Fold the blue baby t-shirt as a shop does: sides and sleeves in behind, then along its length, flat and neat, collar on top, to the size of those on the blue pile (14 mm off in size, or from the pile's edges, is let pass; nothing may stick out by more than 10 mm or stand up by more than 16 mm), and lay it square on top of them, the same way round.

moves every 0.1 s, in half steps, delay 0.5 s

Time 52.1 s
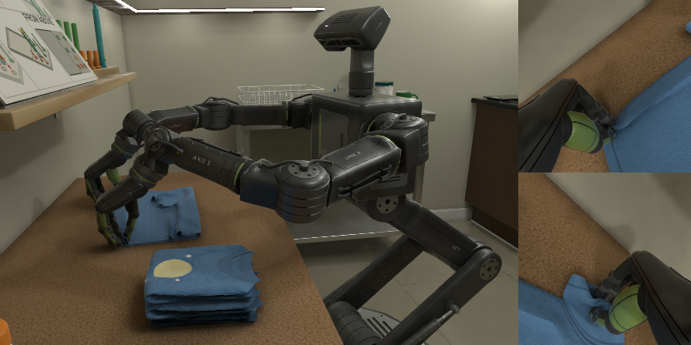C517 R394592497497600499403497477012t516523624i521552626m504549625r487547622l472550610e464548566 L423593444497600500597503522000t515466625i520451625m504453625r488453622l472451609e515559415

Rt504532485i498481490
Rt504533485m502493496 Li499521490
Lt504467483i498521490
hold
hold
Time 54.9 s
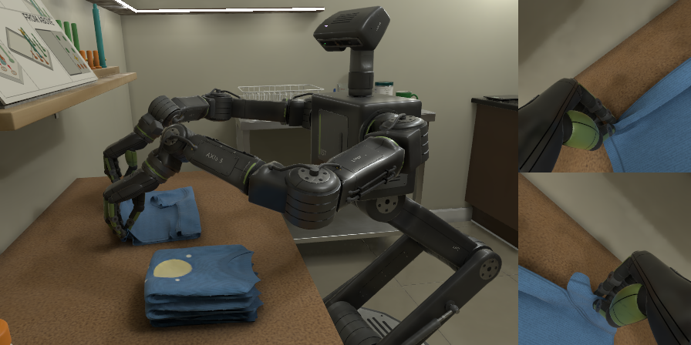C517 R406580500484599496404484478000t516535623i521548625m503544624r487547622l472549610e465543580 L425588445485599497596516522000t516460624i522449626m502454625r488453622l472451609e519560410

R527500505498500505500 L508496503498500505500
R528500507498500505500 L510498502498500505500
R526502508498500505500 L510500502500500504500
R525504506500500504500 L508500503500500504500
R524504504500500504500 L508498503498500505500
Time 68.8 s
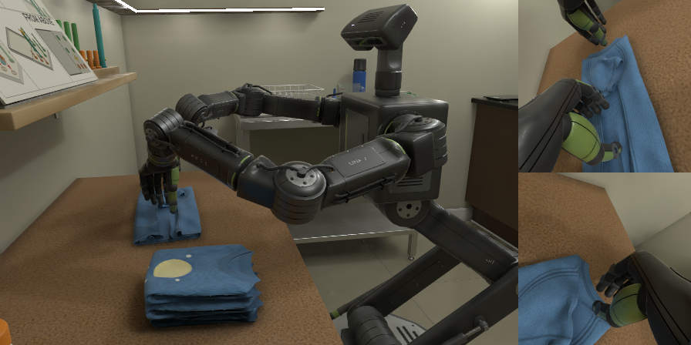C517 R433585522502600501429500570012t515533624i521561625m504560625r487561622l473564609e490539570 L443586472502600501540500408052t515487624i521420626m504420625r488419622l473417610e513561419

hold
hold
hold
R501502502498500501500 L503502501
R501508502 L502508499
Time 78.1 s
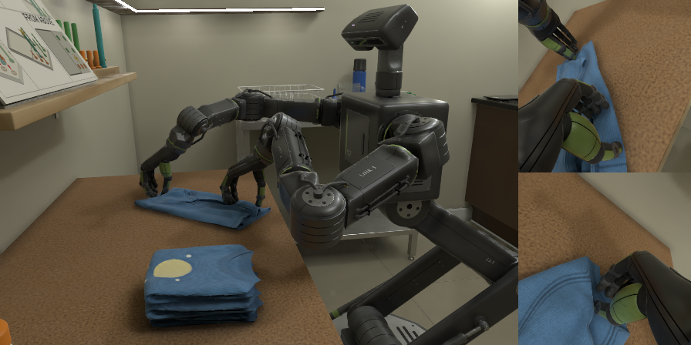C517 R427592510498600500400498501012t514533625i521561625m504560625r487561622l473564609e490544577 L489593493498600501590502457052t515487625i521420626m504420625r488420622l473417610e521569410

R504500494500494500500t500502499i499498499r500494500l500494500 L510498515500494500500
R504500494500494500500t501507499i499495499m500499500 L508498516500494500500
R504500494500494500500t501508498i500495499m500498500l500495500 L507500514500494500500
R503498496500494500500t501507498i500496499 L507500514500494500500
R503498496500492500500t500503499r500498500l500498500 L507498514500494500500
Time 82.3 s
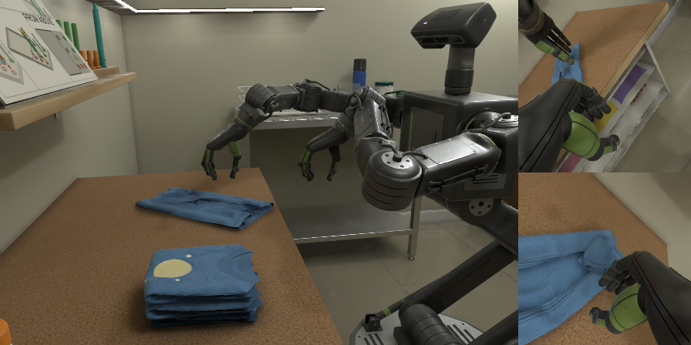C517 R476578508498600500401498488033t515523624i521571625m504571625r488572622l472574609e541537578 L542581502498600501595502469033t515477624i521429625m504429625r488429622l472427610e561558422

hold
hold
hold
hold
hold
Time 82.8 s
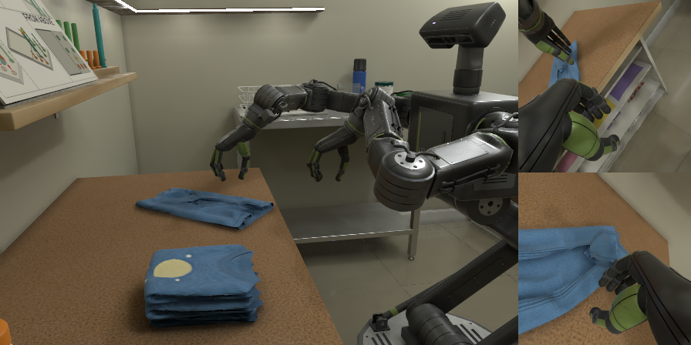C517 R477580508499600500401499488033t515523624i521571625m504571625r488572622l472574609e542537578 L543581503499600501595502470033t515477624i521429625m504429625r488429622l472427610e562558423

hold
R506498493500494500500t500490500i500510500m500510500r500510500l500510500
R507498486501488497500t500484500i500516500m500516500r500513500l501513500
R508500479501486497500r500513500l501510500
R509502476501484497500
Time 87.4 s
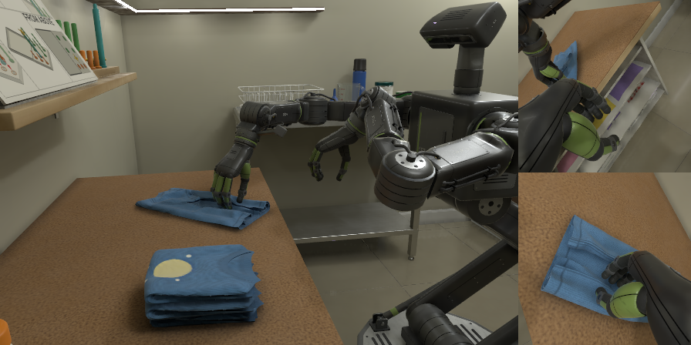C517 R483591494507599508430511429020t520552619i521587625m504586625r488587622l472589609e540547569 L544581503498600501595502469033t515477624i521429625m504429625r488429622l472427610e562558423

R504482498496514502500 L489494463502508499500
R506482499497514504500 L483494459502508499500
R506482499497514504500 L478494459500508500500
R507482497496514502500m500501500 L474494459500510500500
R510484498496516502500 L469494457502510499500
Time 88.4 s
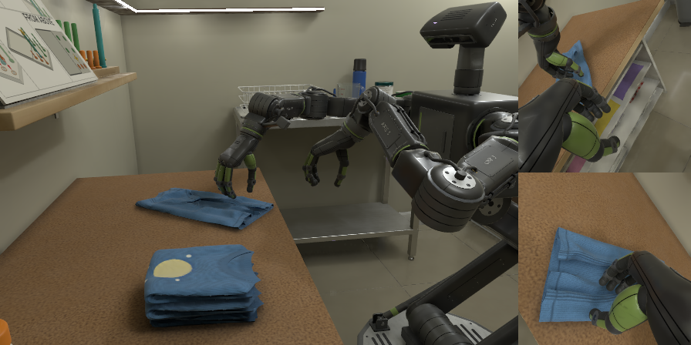C517 R484585493506600502417506444037t515521624i521573625m504573625r488574622l473575609e540543571 L538579486499600503590502457037t515479624i521427625m503427625r488427622l472425610e575560404

R515492495497518504500 L443500468503510501500
R513492494497518504500 L442500472503512501500
R514494493496518502500 L441502475502512499500
R515496495496518502500 L439502478502510499500
R514498496497518504500 L440504480501510502500
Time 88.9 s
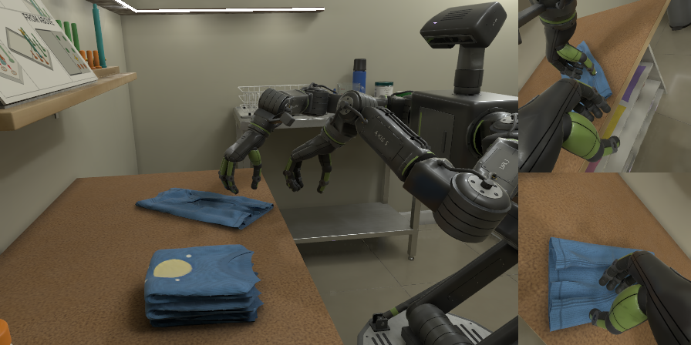C517 R487581491503600498408502461037t515521624i521573625m504573625r488574622l473575609e541539571 L524578473501600507585503447037t515479624i521427625m503427625r488427622l472425610e581562399

R514500496497516504500 L443506483501512502500
R512502497496516502500 L446506488502512499500
R510504498496516502500 L450508493502510499500
R510504498497518504500 L454510495501510502500
R510506498497516504500 L457510498501510502500
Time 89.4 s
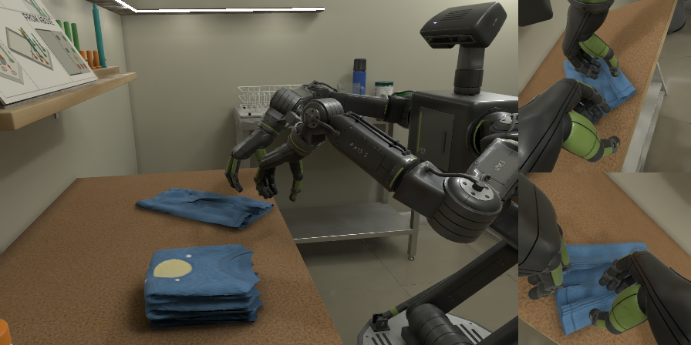C517 R490580489500600494403499476037t515521624i521573625m504573625r488574622l473575609e541538570 L509579466502600509579504439037t515479624i521427625m503427625r488427622l472425610e578563402

R508506498496514502500 L462510500503508501500
R506508499496514502500 L466510503502508499500
R506508499496514502500 L471510505500508500500
R504508500498512501500 L477510507500508500500
R504506500499510503500 L481510507501506502500
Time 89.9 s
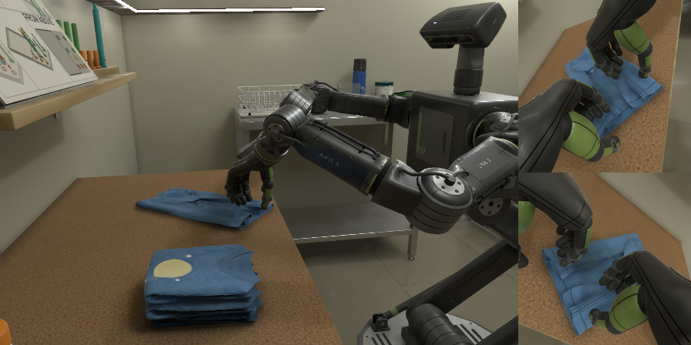C517 R493582488496600491400495494037t515521624i521573625m504573625r488574622l473575609e541537568 L492582462503599511572505430037t515479624i521427625m503427625r488427622l472425610e569562412

R503506501499510503500 L485510510503506501500
R503506501498508501500 L489508510
L496504506500502500500
R504498503500502500500
hold
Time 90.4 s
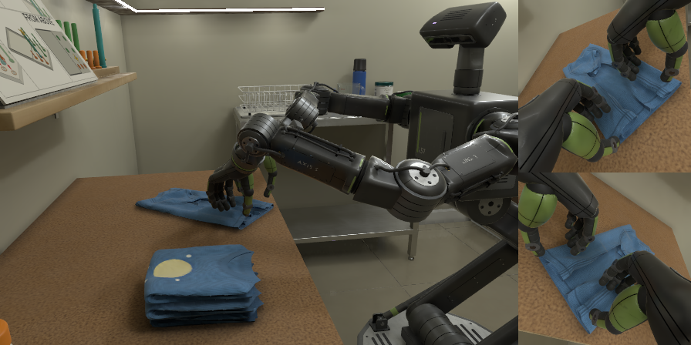C517 R494584487493599489400494506037t515521624i521573625m504573625r488574622l473575609e541539565 L483585463505599512566506425037t515479624i521427625m503427625r488427622l472425610e564561420

hold
R502500504 L502500504
R504504505 L502502504
R504508505497500499500 L504506505499500498500
R504508505 L504508505
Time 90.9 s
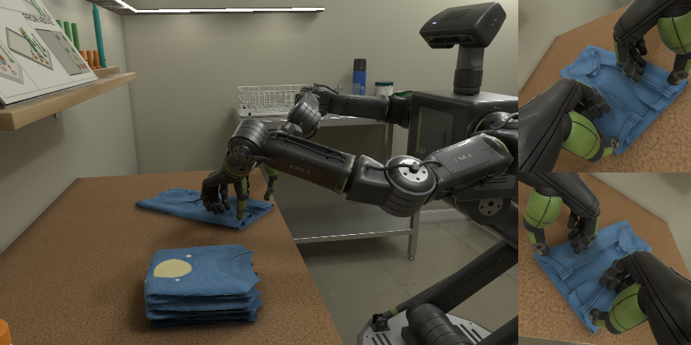C517 R494586487492599489401493512037t515521624i521573625m504573625r488574622l473575609e541539564 L481587464505599513564507423037t515479624i521427625m503427625r488427622l472425610e562561423

R504510505499500498500 L504510505499500498500
R506514504499500498500 L504512505497500499500
R506516504499500498500 L504514503497500499500
R504514503499500498500 L504514503499500498500
R502512504499500498500 L501512502499500498500
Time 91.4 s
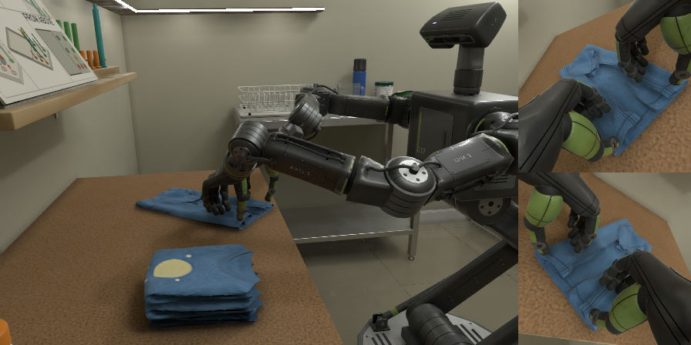C517 R495587487492599488401494512037t515521624i521573625m504573625r488574622l473575609e541540566 L481588465506599513564506424037t515479624i521427625m503427625r488427622l472425610e562561423

R502510504499500498500 L501510502
R503508501 L503510501499500498500m501500500
R501506502
hold
Rt499499500m500499500 Lm500499501
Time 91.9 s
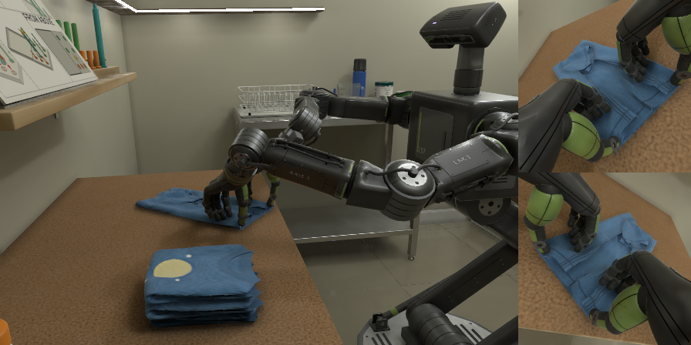C517 R495591488494599487401495512037t515521624i521573625m504573625r488574622l473575609e540542566 L482592465507599512564505423037t515479624i521427625m503427625r488427622l472425610e562563424

Rt499504500i500496500m500495500r500495500l500495500 Lt500495500i500505500m500503501r500505500l500504500
L504508503m500504501
R502506499t500504500i500496500m500495500r500495500l500495500 Li500505500r500506500
Rt500505500i500496500m500495500r500495500l500495500 Lt500495500i500505500m500505500r500506500l500505500
R501506502i500496500m500495500r500495500l500495500 Li500505500m500505500r500506500
Rt500505500i500496500m500495500r500494500l500495500 Lt500496500i500505500m500505500r500506500l500505499
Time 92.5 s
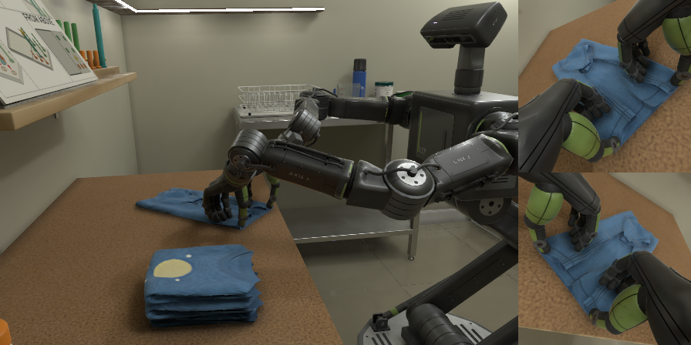C517 R495592488494599487401496512037t515521624i521573625m504573625r488574622l473575609e540543566 L482592465507599512564504423037t515479624i521427625m504427625r488427622l472425610e562563424

Rt500506500i500496500m500495500r500494500l500495500 Lt500495500i500506500m500499500r500506500l500506499
Rt500507500i500496500m500495500r500494500l500496500 Lt500495500i500506500m500499500r500506500l500506500
Rt500508499i500496500m500494499r500494500l500496500 Lt500494500i500506500r500506500l500505500
Rt500508499i500496500m500494499r500494499l500496500 Lt500494500i500507500r500506500l500505500
Rt500508499i500496500m500495500r500494499l500496500 Lt500493499i500507499r500506500l500505500
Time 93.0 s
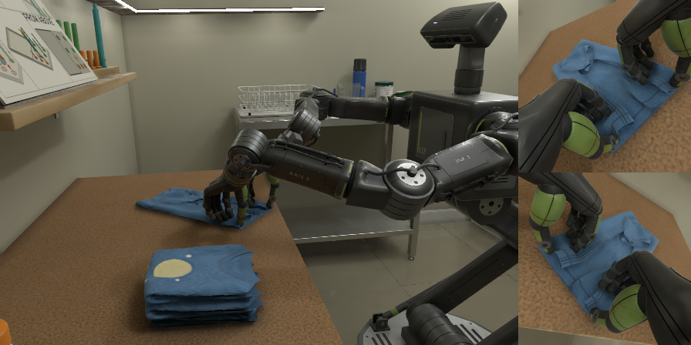C517 R495592488495599487401496511028t515523625i521566625m504567625r488566622l472566609e540542566 L482592466507599512564505423026t515474625i521435626m504432625r488437622l472432610e562563424

Ri500495500m500495500r500494500l500496500 Lt500492499i500508499r500506499l500505500
Rt500506500i500495500m500495500r500495500l500496500 Lt500492499i500508499r500506499l501505500
Rt500506500i500495500m500494500r500494500l500495500 Li500506499m500499501l501505500
Rt499506500i500495500m500494500r500494499l500495500 Lt500494500i500506499r500503500l500505500
Rt499508500i500494500m500494500l500495500 Lt500494500l500505500
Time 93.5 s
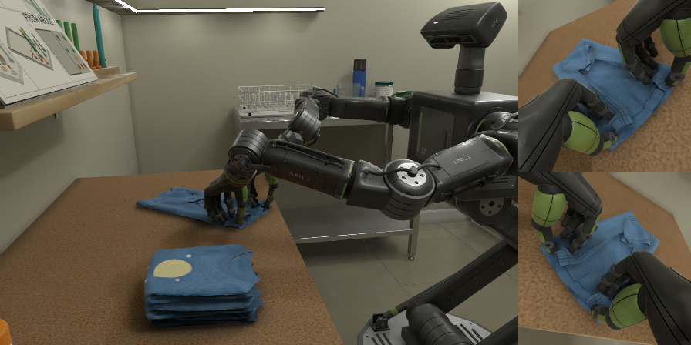C517 R495592488495599487401496511016t515529625i521560625m504560625r487557622l472559609e540543566 L482592466507599512564504423018t515470625i521443626m504431625r487446622l472441609e562563424

Rt499509499i500494499m500499499l501496500 Lt500493499
Rt500507498i500497499m500497499 Lt501484494i498509496m500504499r500495500l500496500
Rt501520493i499490496m500493497 Lt503471488i497516493m500508498r500495500l500496500
Rt503532486i498483493m501489496 Lt505462480i497522489m500511497
Rt504540480i498478490m501487494
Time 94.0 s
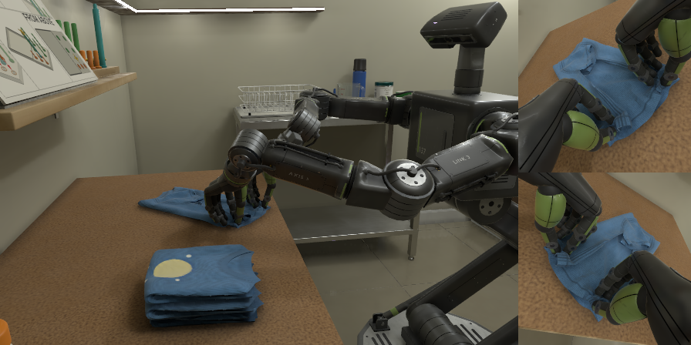C517 R495591488494599487401496511005t515534626i521553626m504555626r487549622l472552609e540542566 L482592466507599512564505423009t515464625i522449626m504431625r487453621l472449609e562563424

Rt504539480 L503506501r500501500
R502508499i493481491 Lt508471484r500501500
R502508499t505539480i496478490m501487494 L503504501
hold
R502506499 L503504501
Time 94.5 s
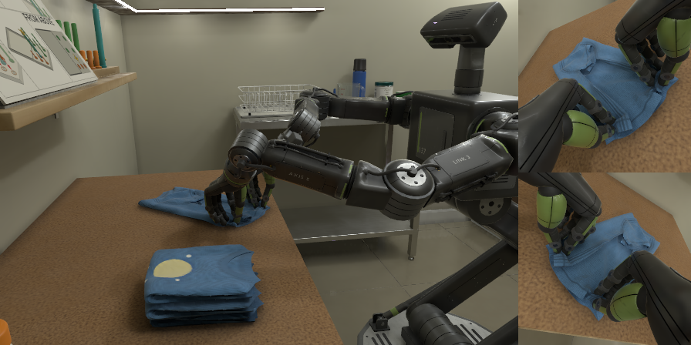C517 R495592488494599487401496512001t516537625i526551626m504554626r487548621l473549609e540542566 L482593466508599512564504423000t513458624i522450626m504439623r487448621l472447609e562563424

R502508499 L504504503
R502508499
L504504503
R501508497
L504504503
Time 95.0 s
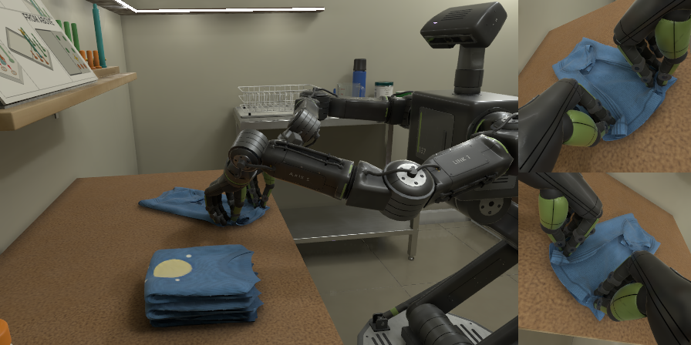C517 R495592487494599487401496511000t514537625i521551626m502553626r487548621l473549609e540542566 L482593466508599512564504423000t511453622i521451625m504439623r487449622l472447609e562563424

hold
hold
hold
hold
hold
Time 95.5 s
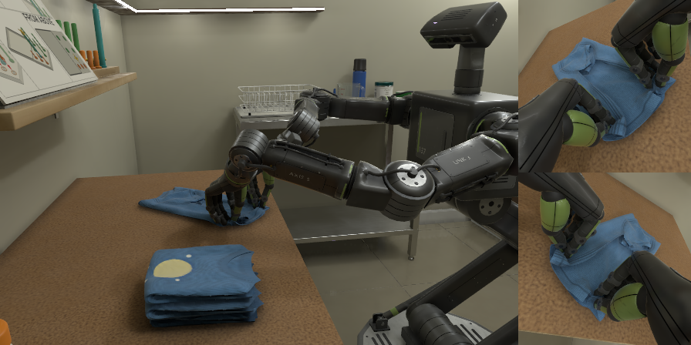C517 R495592487494599487401496512000t514537625i521551626m502553626r487547621l473549609e540542565 L482593466508599512564504423000t510452622i521451625m504439623r487449622l472447609e562563424

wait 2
R504502498498500501500 L504498503
R504498498 L504494503502500499500e500492496
R504492498496502502500t506540480 L503490501504498498500
R504486498 L502482499504498498500
R504480500496502502500 L503480501504498498500
R503478501495502504500m503487494 L503480501504498500500
R503480501495502504500 L504480500504498500500
R502482499496502502500 L504480500504498498500
R502484499496502502500 L503484501504498498500
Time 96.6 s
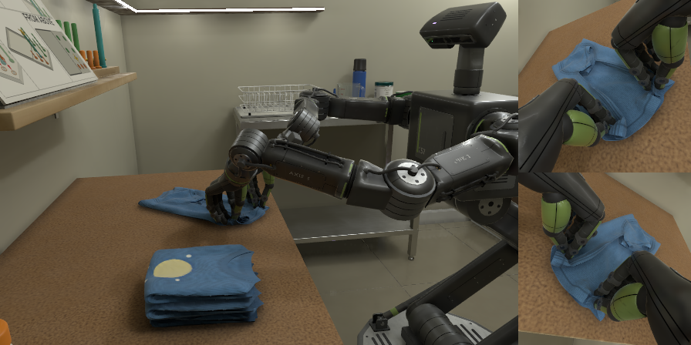C517 R495591486493599486401495513000t514537625i521551626m502553626r487547621l473549609e540542565 L483592466509599513565505424000t510452622i521451625m504438623r487449622l472447609e563562423

R503486501 L501488502
R503492501498502501500 L503492501
hold
hold
hold
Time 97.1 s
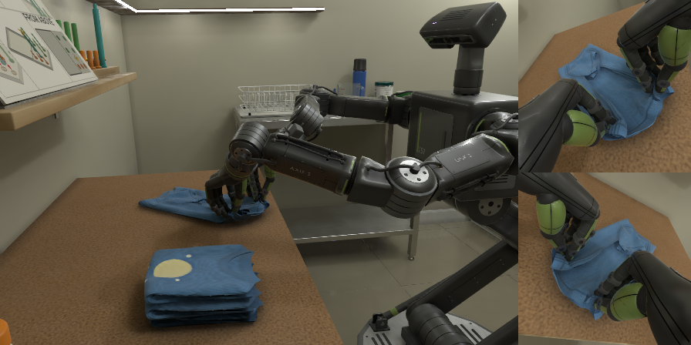C517 R495586486491598482401493515000t514537625i521551626m504553627r487547621l473549609e540540566 L483587466510598517566507425000t510452622i521451625m504438623r487449622l472447609e563561422

hold
hold
L502500504
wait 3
R505496506500496500500 L509496505500496500500
R508496512500492500500 L512496507500492500500
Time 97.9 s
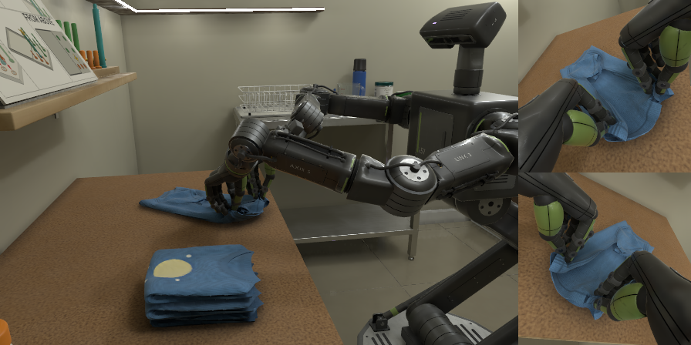C517 R495585486490598482401493516000t514537625i521551626m504553627r487547621l473549609e541540566 L483586466510598518566507426000t510452621i521451625m504438623r487449622l472447609e563560422

R510496515500492500500 L515498508500490500500
R510498515500490500500 L518496509500490500500
R510498515500490500500 L518496509500490500500
R512498516500490500500 L519498511500490500500
R512498516500488500500 L519498513500490500500
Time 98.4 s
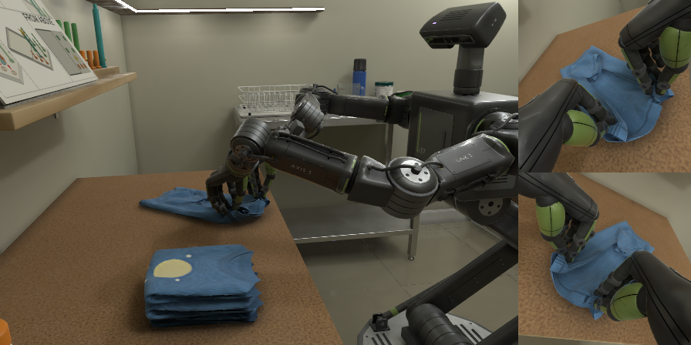C517 R495585487491598481401493514000t514537625i521551626m504553627r487547621l473549609e541540567 L484586467509598518568507427000t510452621i521451625m504438623r487449622l472447609e563561422

R510498517500488500500 L521496512500488500500
R511498519500488500500 L521496512500488500500
R513498518500488500500 L521498512500488500500
R513498518500488500500 L522498514500488500500
R514498520500488500500 L523496516500488500500
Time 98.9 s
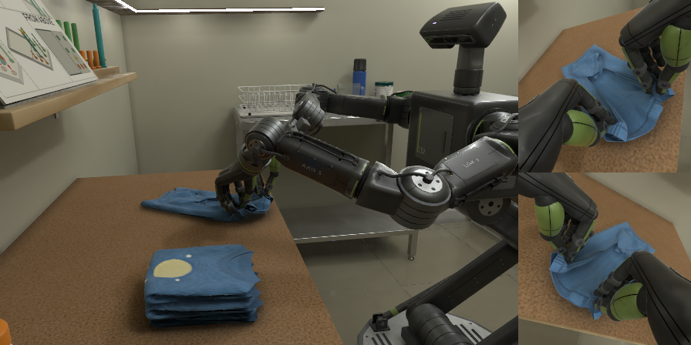C517 R498585491492598481400493503000t514537625i521551626m504553627r487547621l473549609e541540575 L489586470508598519575507435000t510452621i521451625m504438623r487449622l472447609e567564416

R514498520498488501500 L523496516503488501500
R513498518498488501500 L526498517503488501500
R511496519500488500500 L525498515500488500500
R513496518500488500500 L523496516500488500500e506494490
R514496520500488500500 L523496516500488500500
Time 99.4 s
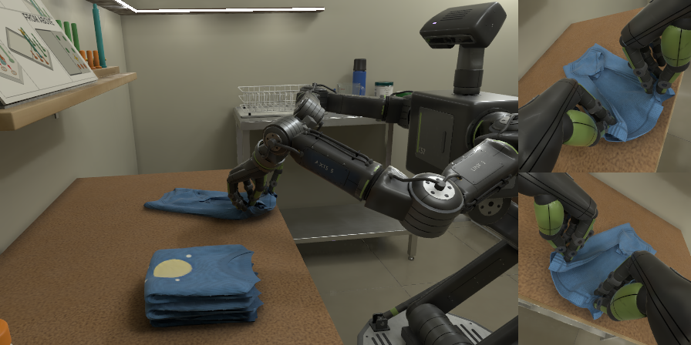C517 R501585496495598480401493491000t514537625i521551626m504553627r487547621l473549609e542540583 L494586473505598520582507444000t510452621i521451625m504438623r487449622l472447609e570566411

R513496518499488498500 L523494516500488500500
R513496518499488498500 L523496516500488500500
R513496518500488500500 L522496514500488500500
R510496517500490500500 L522496514500490500500
R511496515500490500500 L520494515500490500500
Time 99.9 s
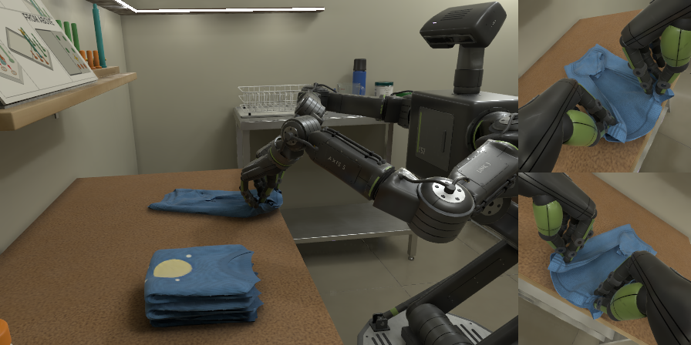C517 R505584501496598479402492480000t514537625i521551626m504553626r487547621l473549609e545541592 L500586477503598521588507454000t510452621i521451625m504438623r487449622l472447609e573566408

R512496516500490500500 L520494515500490500500
R511494515500490500500 L520494515500492500500
R510494513500492500500 L518496514500492500500
R510496513500494500500 L517496512500492500500
R510496513500494500500 L516496510500494500500
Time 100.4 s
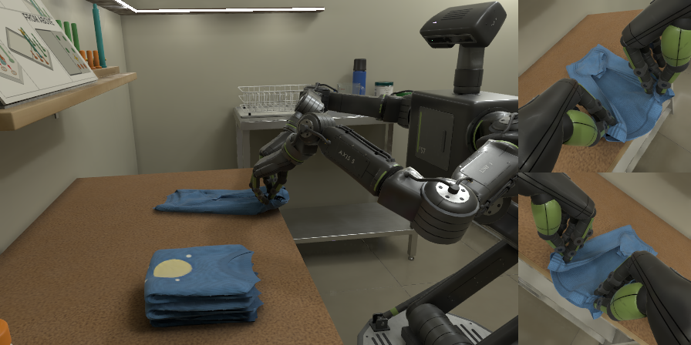C517 R508584505499598479405493470000t514537625i521551626m504553626r487547621l473549609e547542598 L506585481500598521593508464000t510451621i521451625m504438623r487449622l472447609e574567407

R509496509500492500500 L513496509500494500500
R505496506 L510496506
hold
R502498499 Lt510477487
Lt508484490i498512493
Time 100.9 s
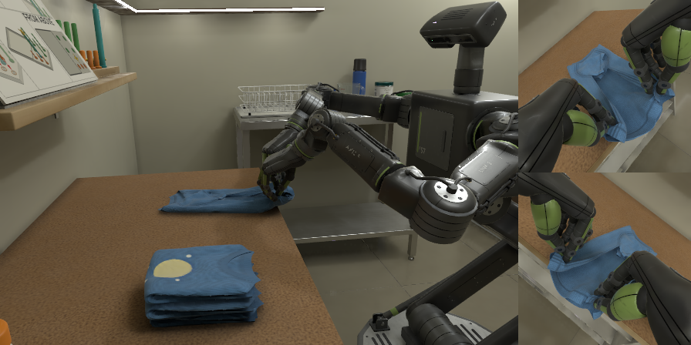C517 R510583509501598479408493463000t514537625i521551626m504552626r487547621l473549609e550542603 L510585485499598521595508471000t510451621i521451625m504438623r487449622l472447609e574567408

hold
Lt508484491
Li499507496
Lt508484491
hold
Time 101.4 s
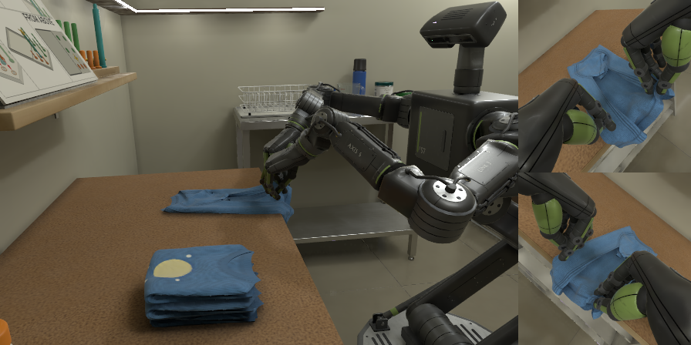C517 R511583510501598479408493461000t514537625i521551626m504552626r487547621l473549609e550542604 L511584485499598521596507473000t510443618i520459622m504437624r487449622l472447609e573567408

Lt508488493i499506496m501505498
Lt506496499i501502498m500503499
Lt505504503i501497500m500501500
Lt503512507i501492502m500498501
Lt502512506
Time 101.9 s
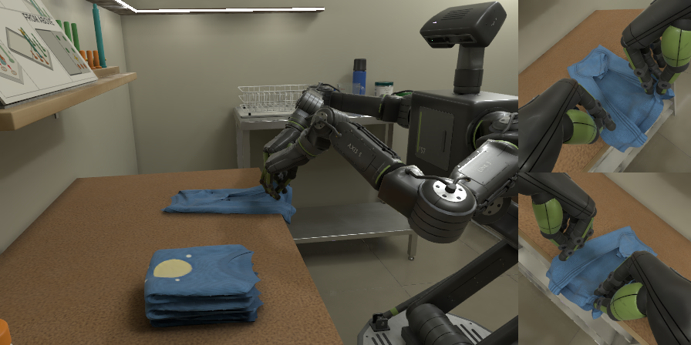C517 R511583510501598479408493461000t514537625i521551626m504552626r487547621l473549609e550542604 L511584486499598521596507473000t510443617i520459622m504436624r487449622l472447609e573567408

Lt502512506i501492503m500504501
hold
Lt502516503i501487502m500503500r501493499l500492500
R498498501499500503500 L509496500499498503500t502528502i503476501m500489499r500480501l500479500
R494500501499502507500 L516492501501494506500t502530501i500472501m500484500r500475501l499477501
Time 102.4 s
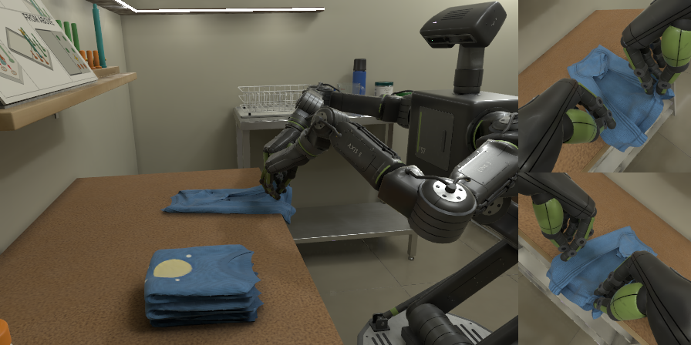C517 R511583510501598479408493461000t514537625i521551626m504552626r487547621l473549609e550542604 L511584486499598521596507473000t511448622i522455621m504435625r487449622l472447609e573567408

R492502502500502509500 L521492501502492508500t501522499i500479500m500486500r500483500
R492502502498500510500 L522492500502492510500i498489500m500491500r500490499l501489499
R492504502498502510500 L522492500501490511500t501504499r500493499
R491506500499502512500 L523492502501490511500r500495500
R491508500499502512500 L523496502502490510500i499500501e507500492
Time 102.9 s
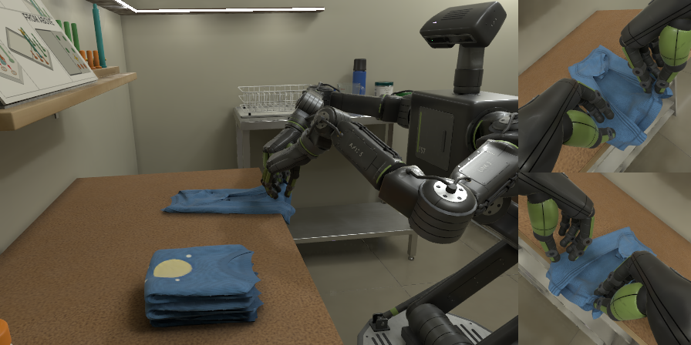C517 R510583510499598479408490461000t514537625i521551626m504552626r487547621l473549609e550542604 L513584486496598521596509475032t513476626i524430624m504429625r487431622l472429610e574567407

R492510502497502512500 L523498502502490510500t501500499i499500501l500499500
R493508503497502512500 L521498501501490511500
R495508503498502510500 L519498502501490511500
R497508499500500509500 L514498502502492510500
R497508499499500507500 L512500501501494506500
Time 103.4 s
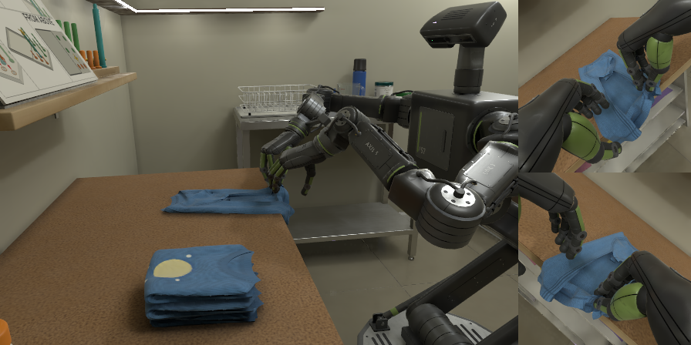C517 R506585510489597478409481463000t514537625i521551626m504553626r487547621l473549609e550545605 L518583486484596522597519484052t514487625i522419625m504420625r488419621l473418609e576568405

R500504500 L507500501
L504498503501500502500
L503498501
hold
hold
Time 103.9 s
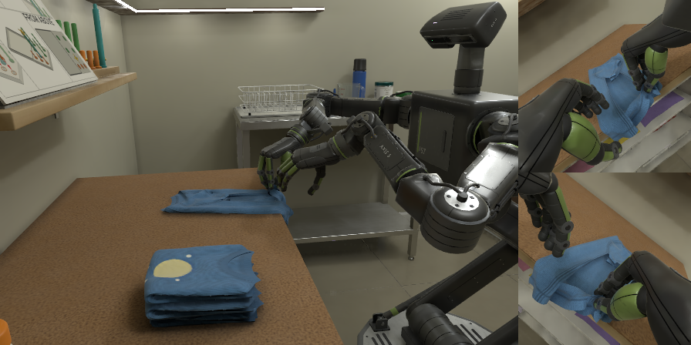C517 R504588510480595476411472464000t514538625i521552626m504553627r487547621l473549609e551548606 L522583486474594521596528492052t515487624i521419625m504420625r488419622l472417609e577570404

hold
R500498500
L501500497
hold
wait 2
Rt505534484i498482492m501491495r500503501l499502501
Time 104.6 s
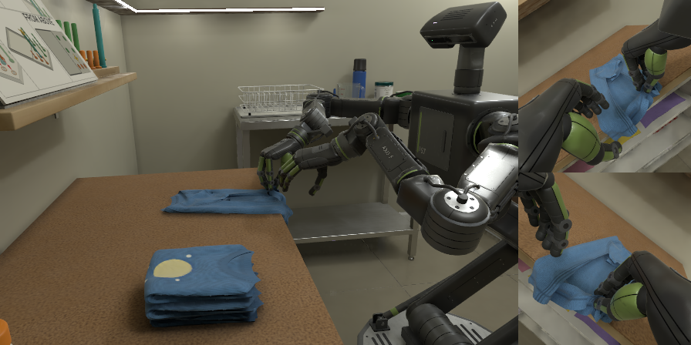C517 R504588510480595476411472464000t514538625i521552626m504553627r487547621l473549609e551548606 L522583486473594521595529492052t515487624i521419625m504420625r488419622l472417609e578570404

Rt502512495i500500499m500506499r499512502l497511502 L504498503
Rt500486499i500522501m500519499r498528501l498524502 L504500503501498502500
Rt499473500i499527499m500524500r499528500l501530499 L505500502
Rt500470500i499525498m500518499r501519499 L505500502
Rt500484499i499512498m500511499r502509499 L505502502501498502500
Rt500496499 L506502504
Rt500501500i500499500 L506500504501500502500
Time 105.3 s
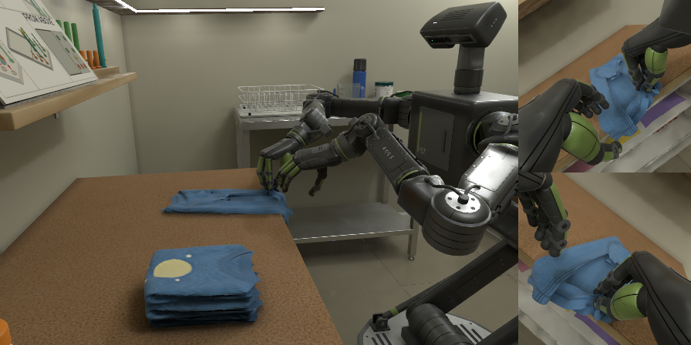C517 R504588510480595476411472464002t515539624i522555627m504557626r487555623l471556611e551548606 L522583486473594521595529492052t515487624i521419625m504420625r488419622l472417609e578571404

R503492501499502503500 L506500504502500504500
R505486502 L507502501502498504500
R510480502496502502500 L507500501
R512480503496502502500 L506500504501498502500
R518482505496502502500 L506502504502498504500
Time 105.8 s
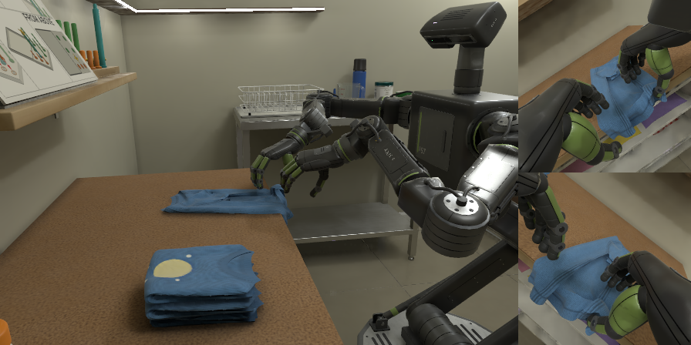C517 R504588510480595476411472464053t515512624i521581625m504580625r487581622l472582609e551548606 L523584487471593521595530494052t515487624i521419625m504420625r488419622l472417609e578572405

R521482508496502502500 L506502504
R527486509497504504500 L507500501501500502500
R533490509497504504500 L507500501499498503500
R535494508495502503500 L505502502500498504500
R533496509495502503500 L506502504
